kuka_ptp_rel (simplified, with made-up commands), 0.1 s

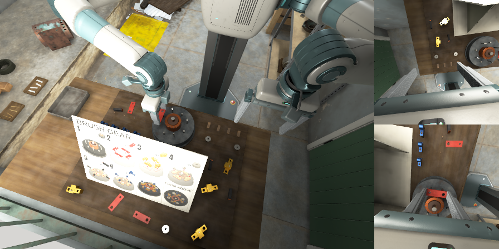R joints 97 39 -103 111 -88 80 -17, 563 -180 120, 0 0 -100, -100 2 0, 63. L joints 100 36 -84 104 -79 100 -110, 580 163 275, 0 0 -100, 0 -100 0, 128. Torso joints 728. Base. Camera 867 -1 746, -42 -9 -90, -28 96 3

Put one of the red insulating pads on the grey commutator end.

R: PTP_REL {A1 -0.17, A2 -0.02, A3 -0.06, A4 0.08, A5 -0.20, A6 -0.12, A7 0.12}
R: GRIP(53.4)
